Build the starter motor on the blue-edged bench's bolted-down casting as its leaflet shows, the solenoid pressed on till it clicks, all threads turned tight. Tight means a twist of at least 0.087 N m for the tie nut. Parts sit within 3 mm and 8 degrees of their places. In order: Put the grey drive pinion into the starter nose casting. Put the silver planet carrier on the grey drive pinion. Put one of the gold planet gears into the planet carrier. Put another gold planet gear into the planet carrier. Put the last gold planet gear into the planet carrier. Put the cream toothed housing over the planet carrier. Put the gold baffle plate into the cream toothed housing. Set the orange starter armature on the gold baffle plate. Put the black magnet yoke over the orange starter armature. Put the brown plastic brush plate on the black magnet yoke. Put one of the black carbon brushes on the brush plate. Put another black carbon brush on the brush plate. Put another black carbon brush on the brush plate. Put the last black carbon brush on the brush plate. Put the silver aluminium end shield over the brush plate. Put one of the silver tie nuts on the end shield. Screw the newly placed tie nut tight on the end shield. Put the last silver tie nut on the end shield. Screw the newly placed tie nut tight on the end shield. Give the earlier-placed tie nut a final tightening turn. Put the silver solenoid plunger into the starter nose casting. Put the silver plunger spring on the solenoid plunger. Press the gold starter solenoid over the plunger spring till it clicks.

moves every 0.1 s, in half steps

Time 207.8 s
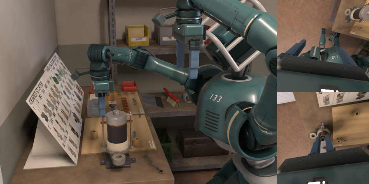C517 R467603509501600500470500595017e498567576 L532550457500600501484500599110e580531410

R500500500500476500500
R500500500500496500500
hold
R500500500500502500490
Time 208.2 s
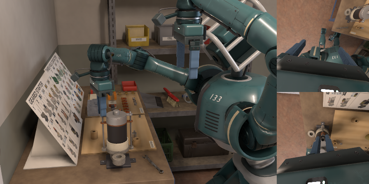C517 R467603509501600500460501592017e497567576 L532550457500600501484499599110e580531410

R500500500500516500500
R500500500500534500500
R500500500500566500500
R500500500500592500500e506484502
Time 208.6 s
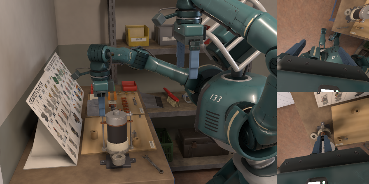C517 R467603509501600500494500600009e498566576 L532550457500600501484499599110e580531410

R500500500500604500497
R500500500500606500500
R500500500500606500500
R500500500502602500500
